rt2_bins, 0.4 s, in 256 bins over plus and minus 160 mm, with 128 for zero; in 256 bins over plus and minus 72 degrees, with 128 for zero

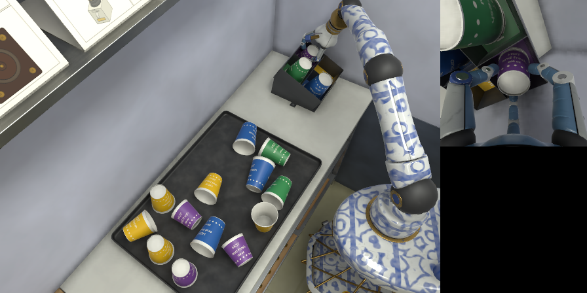R 335 -618 149, 36 -18 -92, 3 -98 20, 57, tips 0 -36 146, 32 18 147, -32 18 146. Base. Camera 439 492 1111, 16 -54 -83, -98 -17 -7

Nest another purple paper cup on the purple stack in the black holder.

0 126 129 132 128 128 128 131 128 124 128 131 130 128 124 130 128 128 128 128
